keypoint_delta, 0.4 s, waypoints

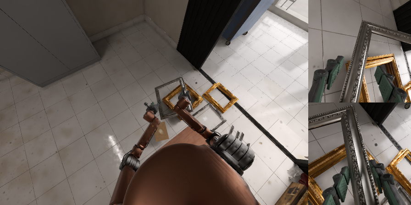R 308 897 452, 30 70 65, 85 -51 14, 44. L 29 989 390, 25 65 72, 85 -50 15, 69. Camera 1274, 1 93 36, 100 -1 0

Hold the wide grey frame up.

R501498500505496501490507499 L535567519494503499510495502
